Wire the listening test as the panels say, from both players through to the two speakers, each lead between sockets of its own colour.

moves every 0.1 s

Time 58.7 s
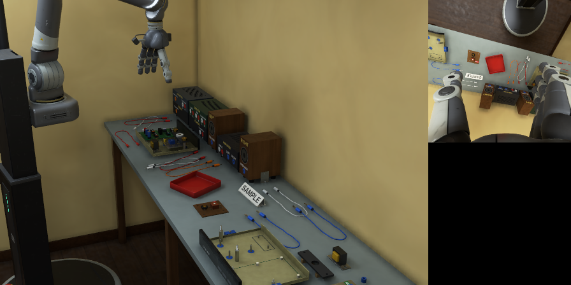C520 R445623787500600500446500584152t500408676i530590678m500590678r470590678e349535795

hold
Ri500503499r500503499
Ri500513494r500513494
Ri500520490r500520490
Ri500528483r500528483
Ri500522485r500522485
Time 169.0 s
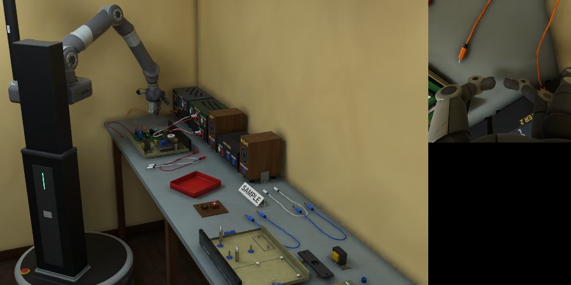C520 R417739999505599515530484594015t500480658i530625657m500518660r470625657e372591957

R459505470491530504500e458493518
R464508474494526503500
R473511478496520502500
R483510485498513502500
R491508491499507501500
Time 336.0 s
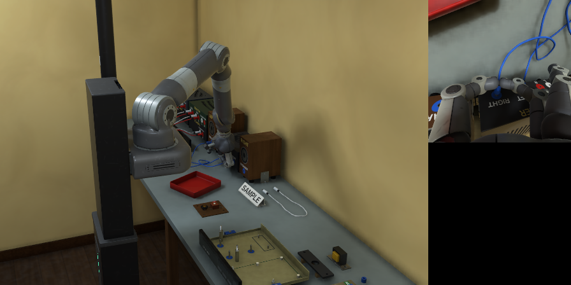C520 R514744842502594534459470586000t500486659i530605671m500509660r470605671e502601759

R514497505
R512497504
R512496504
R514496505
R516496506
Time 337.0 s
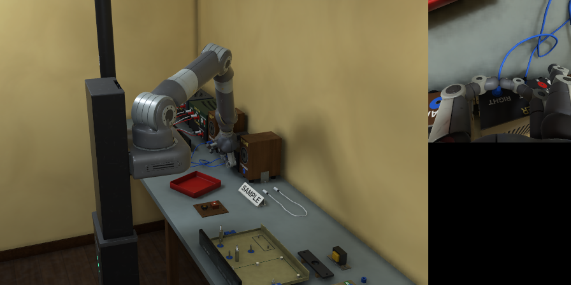C520 R516744843501594533459470586000t500486659i530605671m500509660r470605671e504603758

hold
hold
hold
R503500501
R502500501
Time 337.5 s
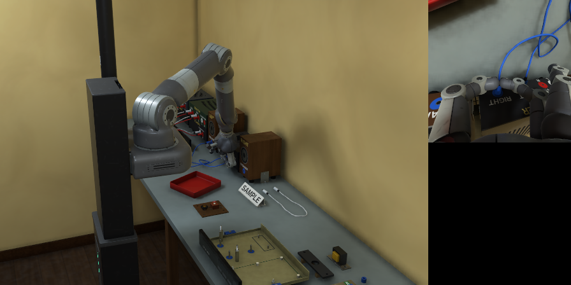C520 R516744843501594533460470587000t500487658i530605671m500509660r470605671e504603758

R501500501t500502499m500497499
R499500500t500501500m500499500
R497500499t500499500m500501500
Rt500497500m500503500
R498499499500499500500t500496500m500505500
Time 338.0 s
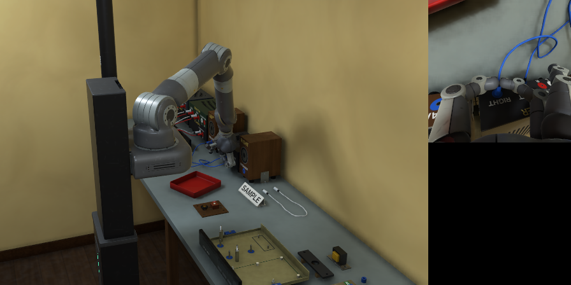C520 R515744843502594533459470586001t500486659i530605671m500510660r470605671e503602758

R498496499499496500500t500493500i500504498m500508500r500504498
R494492499499490500500t500495500i500511492r500511493
R486489499498482500500t500497499i500513490r500515490
R478488499497473500500i500512491r500514490
R471490500496466500500i500510492
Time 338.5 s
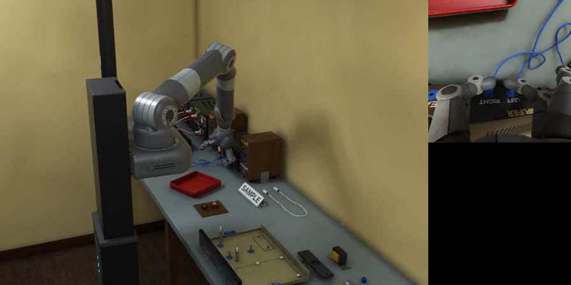C520 R509740842494595530437473573014t500480658i530618662m500518661r470618662e508602755

R467493501495462499500r500506496
R466494502495461499500i500504497
R464496502496461498500
R466498501497460497500
R466500501497460497500r500501499
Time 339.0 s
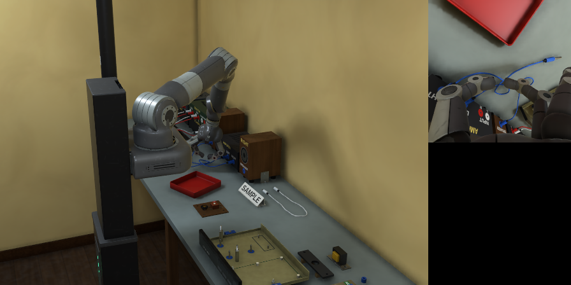C520 R490737842482598512403480512015t500480658i530625657m500518661r470623658e508608757

R467500502497460497500
R466501502498460496500r500502498
R466502503499461496500
R465503503499461496500
R466503502500461496500
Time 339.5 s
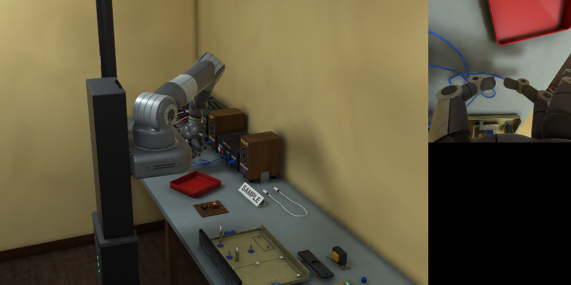C520 R472738843486599495420486441015t500480658i530625657m500518661r470623659e495614766

R466504502501461496500r500503497
R467506503502463496500
R469508503502467497500
R475509503501472498500
R483509504501479498500
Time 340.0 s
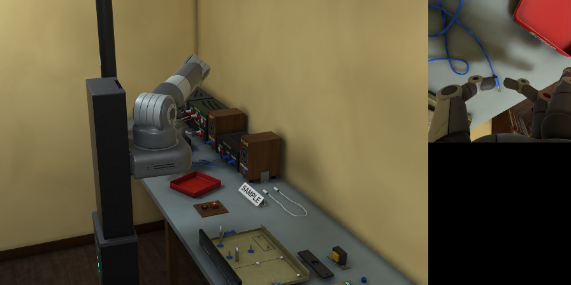C520 R455742845497600492473492404015t500480658i530625657m500518661r470622659e482618772

R492507503501487499500
R497504501501493500500
hold
R500501500
R500500500
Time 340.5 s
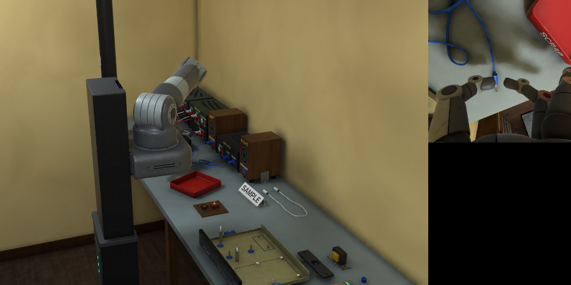C520 R453744846499600493486493401015t500480658i530625657m500518661r470622659e479620773

hold
hold
hold
R501500500
hold
hold
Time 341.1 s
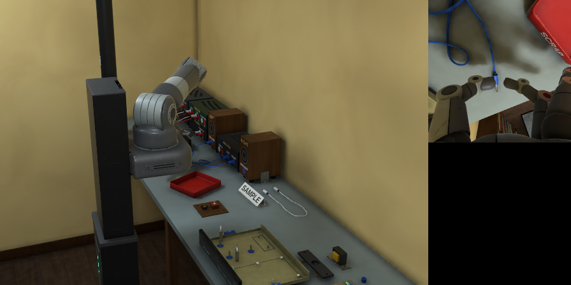C520 R453744846499600493486493401015t500480658i530625657m500518661r470622659e480620773

hold
R500498499500505500500
R500497499500511500500
R500496499500521500500
R498495499500530500500
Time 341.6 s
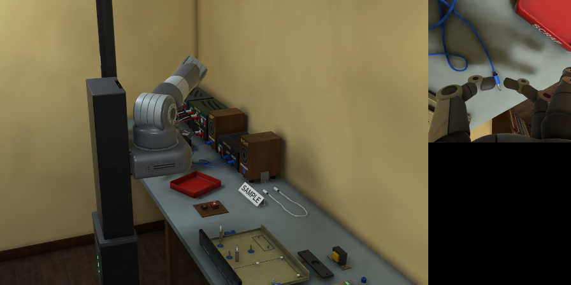C520 R453743845497600494463493407015t500480658i530625657m500518661r470622659e480619772

R498495500500537500500
R498495500500540500500
R499495500500542500500
R499495500500542500500
R500496500500541500500
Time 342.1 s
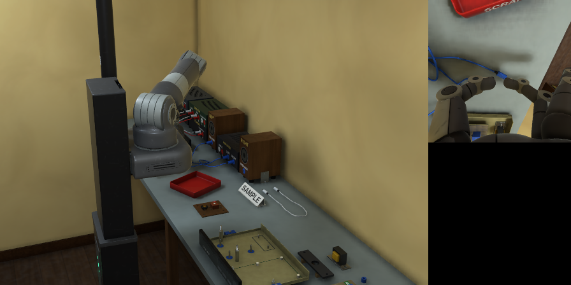C520 R452741846494600497408493460015t500480658i530625657m500518661r470622659e480613772

R500496500500541500500
R500497500500542500500e500491498
R499497501500542500500
R500497501500542500500
R500497501500541500500
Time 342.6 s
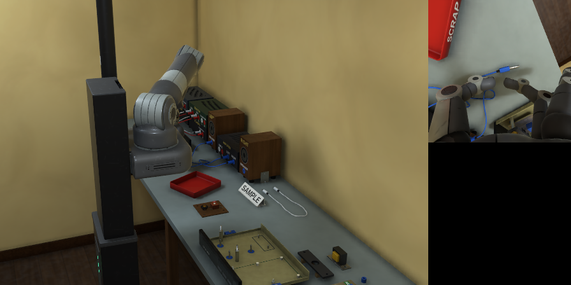C520 R452739846494600502408493539015t500480658i530625657m500518661r470622659e477608771

R500497501500541500500
R500497501500542500500
R500498501500542500500
R500498501501541500500
R500499501500541500500
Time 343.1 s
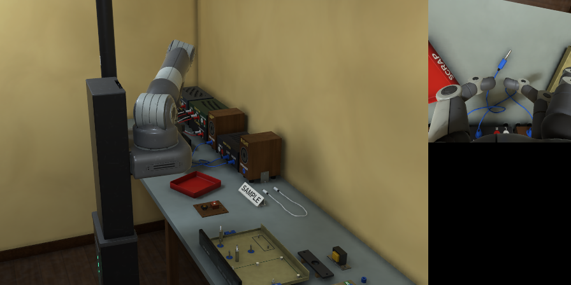C520 R452738847498600507464493593015t500480658i530625657m500518661r470622659e470602771

R500499501500541500500
R501500501500541500500
R501500501500542500500
R501500501500542500500
R500500502500541499500
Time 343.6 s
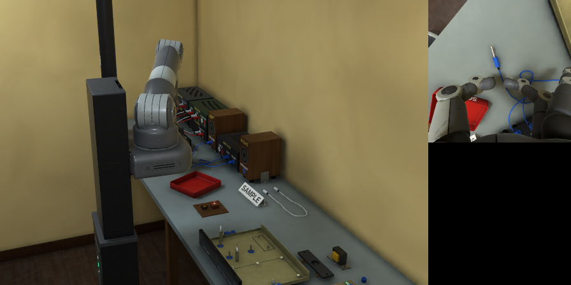C520 R453738848503600506542494591015t500480658i530625657m500518661r470622659e459601772

R500501501500541499500
R500502500500541500500
R500502501501541500500
R500502501500541500500
R500501500500542500500
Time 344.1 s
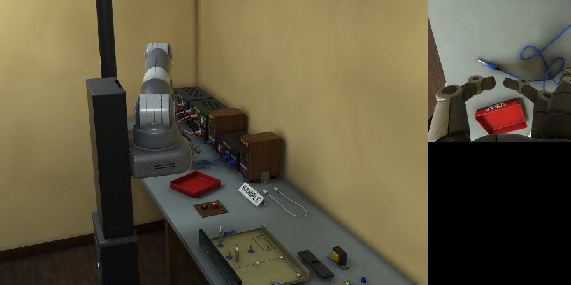C520 R453739849506600502594494533015t500480658i530625657m500518661r470622659e449604773

R500502501500542499500
R499503500500541499500
R499503500500541500500
R500502501500541500500
R500503500500541500500
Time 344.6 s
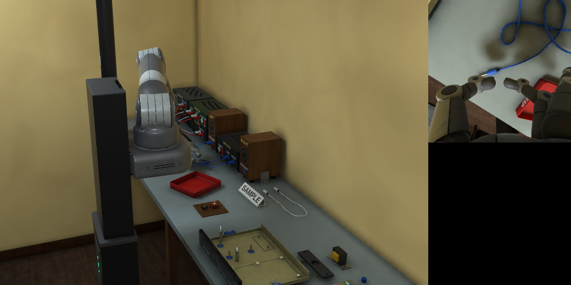C520 R452740849506600496589493455015t500480658i530625657m500518661r470622659e441610774

R499503500501541500500
R499504500500542499500
R499504500500542500500
R498505500500540500500
R499504500500538500500
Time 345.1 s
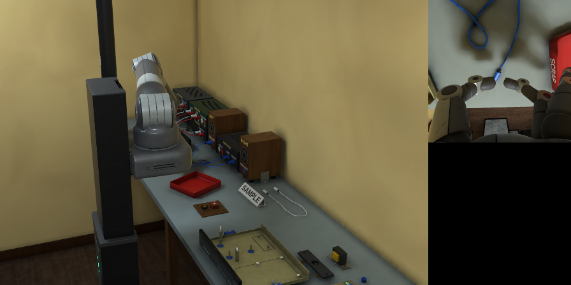C520 R452743849502600493531493405015t500480658i530625657m500518661r470622659e437615774

R499504500500534500500
R499504500500524500500
R499502500500514500500
R500501500500506500500
R500500499500502500500
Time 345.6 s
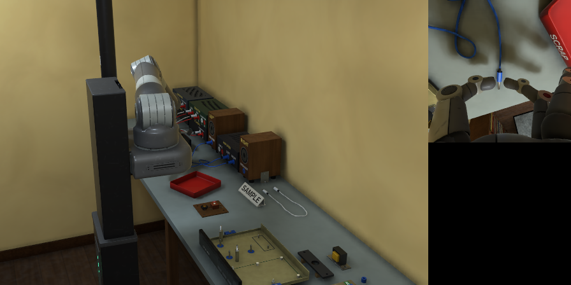C520 R451744849500600493498493400015t500480658i530625657m500518661r470622659e436618774

hold
hold
R502502499
R503505498
R504511497
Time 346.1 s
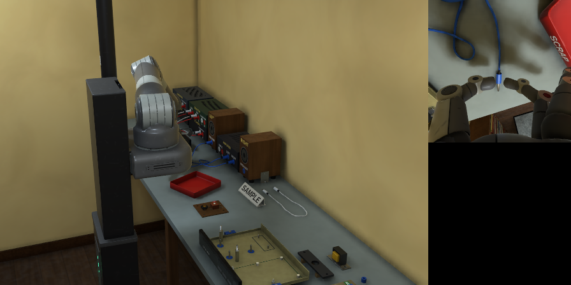C520 R452746848500600493498493400015t500480658i530625657m500518661r470622659e436619774

R504516497
R503518498501499500500
R502517499t500504500m500495499r500502498
R501513499t500505500
R501507500m500495500
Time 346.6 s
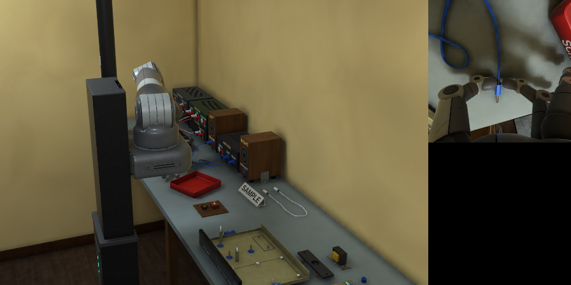C520 R453754848500600493499493400007t500483658i530625657m500514660r470622660e437625775

R501503500t500504500m500495500
R500501499t500503500m500495500
Rt500503500m500495500
Rt500504500m500496500
R500499500t500500499m500498499
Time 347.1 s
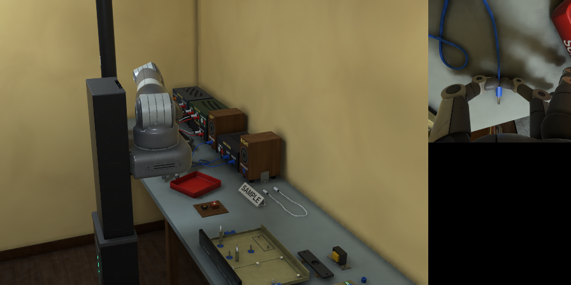C520 R453755847500600493498493400000t500487658i530625657m500509661r470621660e438625775

R500497500t500503498i500497502m500494497r500501499
R500494500t500503498i500495504r500499501
R500489500i500493505m500494497r500498502
R500485500t500504498i500492506r500497502
R500483500i500492506m500493496r500496503
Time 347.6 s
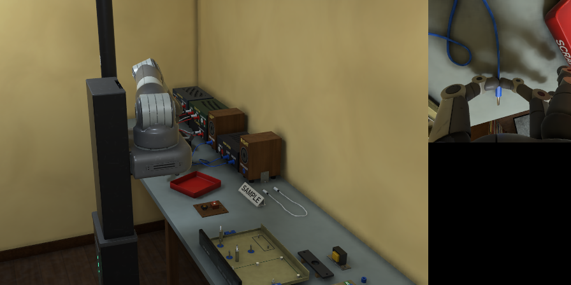C520 R453749848500600494498494400000t500487658i530616663m500508660r470618663e437621775

R500487499t500505497i500493505r500496503
R500490500i500492505m500492495r500492505
Rt500506497i500492505m500491495r500492506
Ri500492505m500490494r500492505
R500500499i500493504r500492505
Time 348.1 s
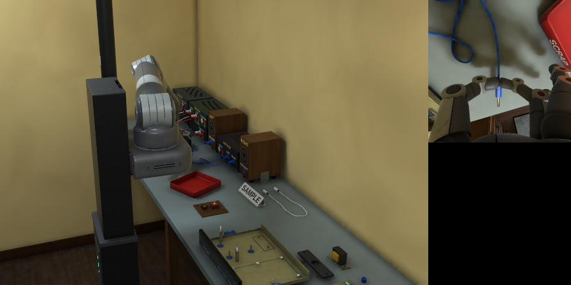C520 R453746848500600494499494400000t500487658i530605671m500508660r470608670e437618774

Rt500507497i500492504m500489494r500495503
R500499499i500492504r500494503
R500495499500498500500
R499488499500495500500t500507496i500496502r500495502
R499475497500488500500r500495502
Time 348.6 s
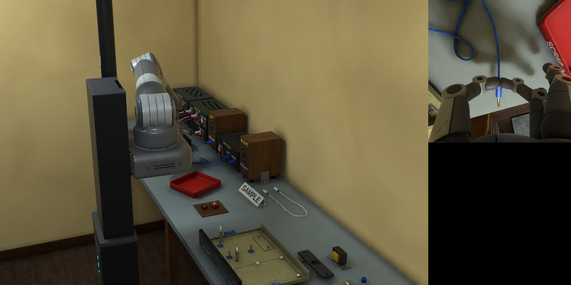C520 R453742847500600494505494400000t500487658i530596675m500508661r470599674e436616774

R501464495500479500500i500498501r500495502
R506457492500470500500m500488493
R512456490499463499500m500487492
R518462488499460499500
R522471487499458500500
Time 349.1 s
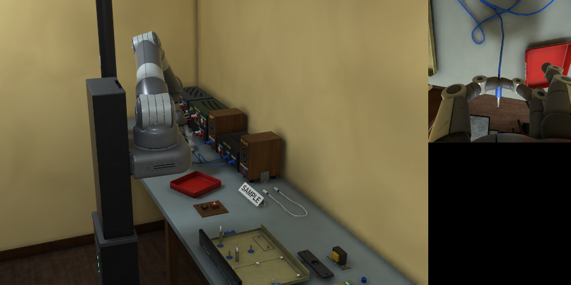C520 R459721842505600495564493423000t500487658i530595676m500508661r470595676e439594769

R526481487499457500500
R528488487499457500500
R529494486498458500500
R531499486499458499500
R531504487499458499500
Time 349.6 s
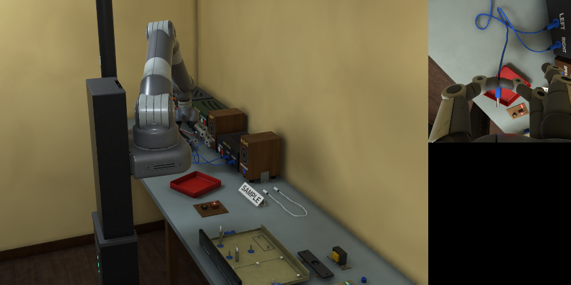C520 R475717835508600499600492495000t500487658i530595676m500508661r470595676e453582764

R530507487499458499500
R530510487500458499500
R530512487501458499500
R531514486501458498500
R530516485502458498500
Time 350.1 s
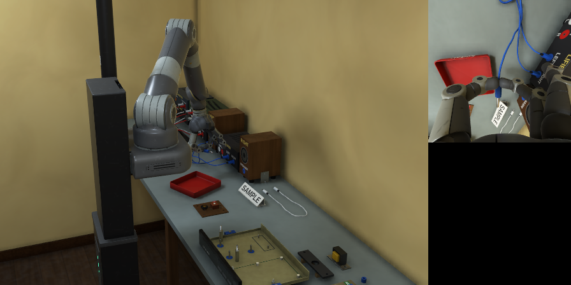C520 R492724828509599507572489569000t500487658i530595676m500508661r470595676e471579761

R530518485503458498500
R531519485504458498500
R531522484505459498500
R530524483506460499500
R528524482506463500500
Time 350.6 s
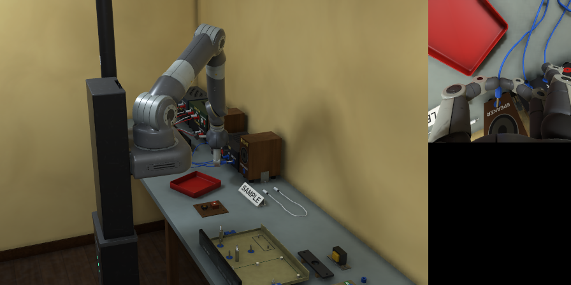C520 R508736820501598520502480598000t500487658i530595676m500508661r470595676e497584753

R527523482507467501500
R523521484507473502500
R518519487506479502500
R512513491504486501500
R506508494502493501500
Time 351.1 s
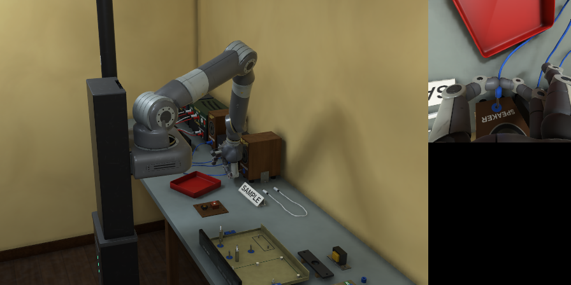C520 R518745813489595528463470588000t500487658i530594676m500508661r470595676e524598738

hold
R500501499
R500500499500500500500
R500500499
Rm500489493
R502500500t500506496m500490494
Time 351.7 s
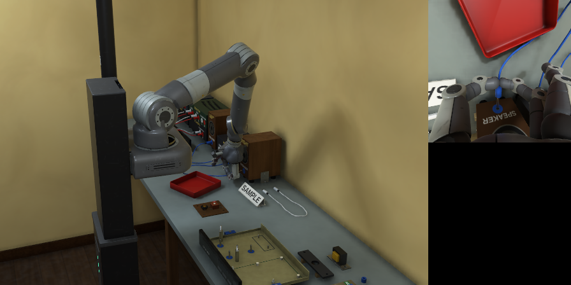C520 R518746813488595528462469587000t500487658i530594676m500508661r470595676e526599736

R503501501500499500500t500505497m500492495
R504502501m500492496
R504502501t500504497m500493496
R503501502t500504498i500501500
R503501503t500503498i500502499m500494497r500502499
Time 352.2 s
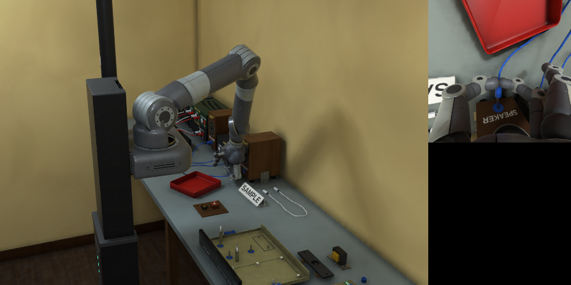C520 R520747813488595528461470587000t500487658i530595676m500508661r470595676e527601735

R504502503i500504498r500503499
R504501502i500504498r500505498
R503499501501500500500i500505498r500505498
R501497500501500499500i500504498m500495497r500504498
R501495499501500498500i500504498r500503498
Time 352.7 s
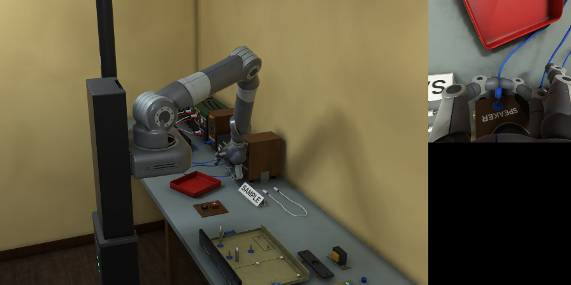C520 R521747814488595529461469587000t500487658i530601673m500508661r470601674e528602735

R501494500501500498500r500503498
R501495500501500498500i500502499
R501495499501500498500i500502499
R502496501501500497500
R504498502501500496500t500503498r500501499
